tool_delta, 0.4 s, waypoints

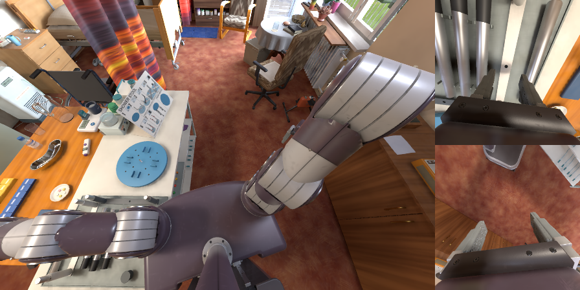R 332 532 300, 0 100 -1, -74 1 67, 94. L -716 838 -30, 0 100 0, -100 0 1, 52. Base. Camera 928, 0 87 50, 100 0 0

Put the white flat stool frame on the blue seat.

R500500500500500500500 L500495567 B500500500
